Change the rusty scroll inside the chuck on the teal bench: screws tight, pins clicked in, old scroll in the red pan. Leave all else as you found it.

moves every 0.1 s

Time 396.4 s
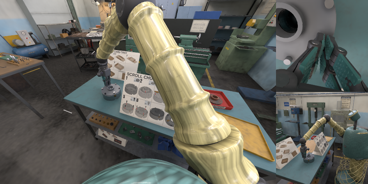C540 R432615423498600500422498563005e499495344 E480540

R501500500499559499500
R501500500499558499500
R501500500500550499500e481500487
R502500500500533499513
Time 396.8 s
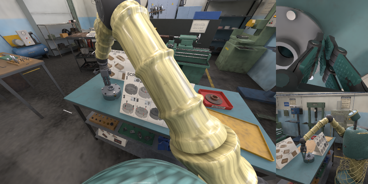C540 R432615423498600500483500599005e488495336 E480540

R502500501500503500500e505499503
R502501500501475500500e517499511
R500501500501455500500
R499500499501444500500
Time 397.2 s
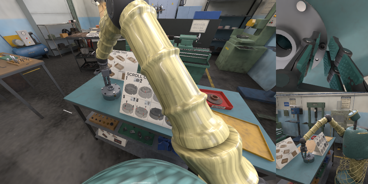C540 R432615423498600500459499591019e493494340 E480540

R499500500501440500500e531504523
R500500500501440500500
R500500500501440500500
R499500499501441500500e530510523
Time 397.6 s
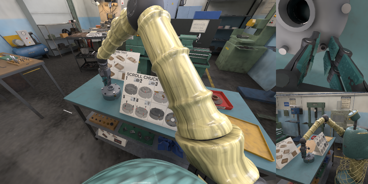C540 R432615423499600500401498514019e506497349 E480540

R499500499501441500500
R500499500501440500500
R500500500501440500500
R499499500501440500500e527518520
